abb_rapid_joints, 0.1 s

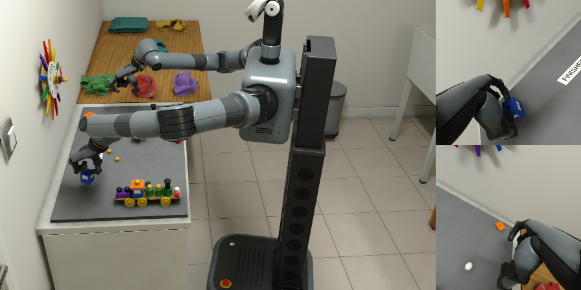R joints 35 53 -30 106 40 -78 43, 642 -247 131, -1 0 -100, 100 -1 -1, 30, tips 17 15 108, 27 78 109, 6 43 75, -13 41 66. L joints 88 75 -102 92 -108 40 -127, 628 257 82, 0 1 -100, -100 -6 0, 16, tips 17 -23 108, 26 -67 109, 6 -44 67, -13 -40 59. Torso joints 613. Base. Camera 28 1480 1073, 10 -83 -55, -99 -14 3
T_ROB_R: MoveAbsJ [35.1,52.6,-30.3,106.4,39.7,-77.6,43.0], vmax, fine, tool0;
T_ROB_R: g_MoveTo 29.8;
T_ROB_R: Set_thumb [16.8,14.6,107.9];
T_ROB_R: Set_index [26.9,78.5,108.6];
T_ROB_R: Set_middle [5.6,43.3,74.6];
T_ROB_R: Set_ring [-13.1,40.5,66.5];
T_ROB_L: MoveAbsJ [88.2,74.8,-102.0,92.2,-108.4,39.6,-126.6], vmax, fine, tool0;
T_ROB_L: g_MoveTo 15.8;
T_ROB_L: Set_thumb [16.6,-23.2,108.1];
T_ROB_L: Set_index [25.8,-67.0,109.3];
T_ROB_L: Set_middle [5.6,-44.1,66.8];
T_ROB_L: Set_ring [-13.3,-40.4,58.7];
Set_torso [612.5];
Set_base [0.0,0.0,0.0];

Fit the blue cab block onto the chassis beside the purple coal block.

T_ROB_R: MoveAbsJ [38.5,50.7,-31.2,99.6,36.9,-78.5,46.5], vmax, fine, tool0;
T_ROB_R: g_MoveTo 29.9;
T_ROB_R: Set_thumb [16.8,14.2,107.6];
T_ROB_R: Set_index [26.8,78.6,109.1];
T_ROB_R: Set_middle [5.6,43.8,74.1];
T_ROB_R: Set_ring [-13.3,40.4,66.2];
T_ROB_L: MoveAbsJ [90.6,71.4,-100.7,96.9,-112.2,45.0,-118.1], vmax, fine, tool0;
T_ROB_L: g_MoveTo 1.3;
T_ROB_L: Set_thumb [17.6,-33.3,105.0];
T_ROB_L: Set_index [24.9,-57.6,105.4];
T_ROB_L: Set_middle [5.6,-44.1,64.4];
T_ROB_L: Set_ring [-13.3,-41.4,56.9];
